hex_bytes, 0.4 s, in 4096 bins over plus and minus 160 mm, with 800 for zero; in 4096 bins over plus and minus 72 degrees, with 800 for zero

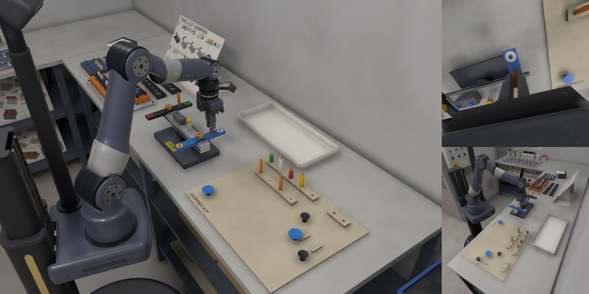R -61 821 1260, 0 100 0, 54 0 -84, 11. Camera 972, -2 59 81, 100 3 0

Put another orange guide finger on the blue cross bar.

7F37FE819800806800C45
